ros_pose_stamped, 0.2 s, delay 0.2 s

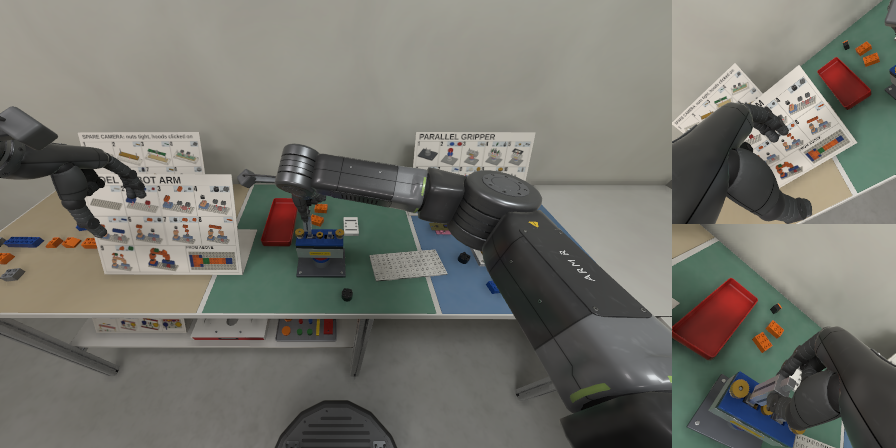R 528 79 1054, 0 -1 -100, 100 1 0, 5, tips 17 33 124, 17 61 125, 7 45 63, -10 43 56, -22 42 50. L 366 360 1214, 0 0 -100, -100 0 0, 76, tips 15 -1 124, 24 -92 125, 6 -92 125, -10 -40 66, -22 -39 59. Base. Head 0 45. Camera 74 3 1473, 71 0 -71, 0 -100 0
right_pose: {position: {x: 0.5278, y: 0.0790, z: 1.0544}, orientation: {x: 0.704, y: 0.710, z: -0.005, w: 0.005}}
right_gripper: {position: 0.0055}
right_thumb: {thumb_x: 0.0169, thumb_y: 0.0327, thumb_z: 0.1239}
right_index: {index_x: 0.0170, index_y: 0.0612, index_z: 0.1254}
right_middle: {middle_x: 0.0066, middle_y: 0.0452, middle_z: 0.0629}
right_ring: {ring_x: -0.0100, ring_y: 0.0431, ring_z: 0.0557}
right_little: {little_x: -0.0219, little_y: 0.0420, little_z: 0.0505}
left_pose: {position: {x: 0.3661, y: 0.3596, z: 1.2140}, orientation: {x: 0.706, y: -0.708, z: 0.000, w: 0.002}}
left_gripper: {position: 0.0761}
left_thumb: {thumb_x: 0.0151, thumb_y: -0.0012, thumb_z: 0.1244}
left_index: {index_x: 0.0239, index_y: -0.0922, index_z: 0.1249}
left_middle: {middle_x: 0.0065, middle_y: -0.0924, middle_z: 0.1255}
left_ring: {ring_x: -0.0101, ring_y: -0.0402, ring_z: 0.0661}
left_little: {little_x: -0.0217, little_y: -0.0392, little_z: 0.0592}
base: {forward: 0.0000, left: 0.0000, turn_left: 0.000}
head: {pan: 0.001, tilt: 0.784}

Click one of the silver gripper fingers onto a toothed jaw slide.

right_pose: {position: {x: 0.5277, y: 0.0776, z: 1.0508}, orientation: {x: 0.702, y: 0.712, z: -0.003, w: 0.007}}
right_gripper: {position: 0.0000}
right_thumb: {thumb_x: 0.0195, thumb_y: 0.0589, thumb_z: 0.1129}
right_index: {index_x: 0.0200, index_y: 0.0341, index_z: 0.1133}
right_middle: {middle_x: 0.0066, middle_y: 0.0453, middle_z: 0.0629}
right_ring: {ring_x: -0.0101, ring_y: 0.0433, ring_z: 0.0556}
right_little: {little_x: -0.0216, little_y: 0.0420, little_z: 0.0504}
left_pose: {position: {x: 0.3661, y: 0.3596, z: 1.2143}, orientation: {x: 0.706, y: -0.708, z: 0.000, w: 0.002}}
left_gripper: {position: 0.0763}
left_thumb: {thumb_x: 0.0152, thumb_y: -0.0003, thumb_z: 0.1244}
left_index: {index_x: 0.0239, index_y: -0.0928, index_z: 0.1254}
left_middle: {middle_x: 0.0064, middle_y: -0.0923, middle_z: 0.1255}
left_ring: {ring_x: -0.0102, ring_y: -0.0403, ring_z: 0.0653}
left_little: {little_x: -0.0214, little_y: -0.0392, little_z: 0.0592}
base: {forward: 0.0000, left: 0.0001, turn_left: 0.000}
head: {pan: 0.000, tilt: 0.784}
